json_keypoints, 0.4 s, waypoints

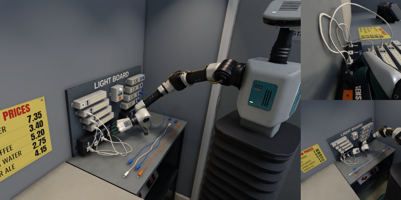R 317 -679 43, 41 -67 -62, 91 32 26, 1, tips 18 36 124, 16 60 126, 7 44 70, -10 41 62, -22 39 56. Base. Camera 900 194 701, -66 -65 -38, -71 70 6
{"arm": {"points": [268.1, -598.8, 118.2, 307.6, -682.1, 40.7, 326.7, -675.5, 46.1], "thumb": [18.4, 36.0, 124.2], "index": [16.2, 60.3, 125.6], "middle": [6.5, 43.6, 70.3], "ring": [-9.6, 41.2, 62.4], "little": [-21.6, 39.4, 55.9]}, "base": [0.0, 0.0, 0.000]}

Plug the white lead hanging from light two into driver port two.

{"arm": {"points": [265.9, -591.0, 120.2, 299.8, -676.4, 41.2, 329.7, -666.0, 49.7], "thumb": [17.3, 27.3, 124.6], "index": [15.7, 66.8, 125.6], "middle": [6.5, 43.6, 71.7], "ring": [-9.6, 41.1, 63.8], "little": [-21.6, 39.4, 57.9]}, "base": [-0.1, 0.2, 0.000]}
